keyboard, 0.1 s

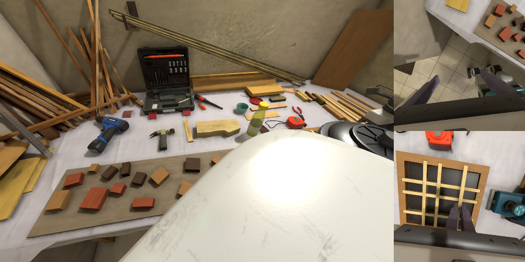R 615 412 325, 1 100 -1, 99 -1 16, 9. L -415 240 -144, 0 100 1, 68 0 73, 128. Base. Camera 465, 0 71 70, 100 0 0

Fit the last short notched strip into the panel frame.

R> f2 x9
